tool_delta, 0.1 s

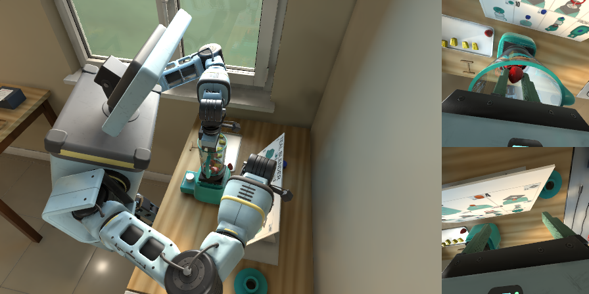R 110 755 426, 1 100 1, -15 1 -99, 108. L -23 762 669, 1 100 0, -21 0 -98, 28. Base. Camera 1005, 1 74 68, 100 -1 0

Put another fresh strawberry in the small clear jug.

R500500500 L500501507500500500515
